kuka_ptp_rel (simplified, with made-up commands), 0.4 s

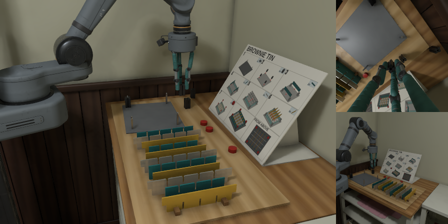R joints -7 15 29 96 -17 65 -6, 596 -34 122, 1 0 -100, 33 94 1, 26. Torso joints 727. Base. Camera -9 -873 470, 50 77 -41, 84 -54 0

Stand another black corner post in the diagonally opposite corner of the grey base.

PTP_REL {A1 2.19, A2 8.99, A3 -7.14, A4 12.54, A5 2.01, A6 -6.42, A7 -7.92}
GRIP(0.2)
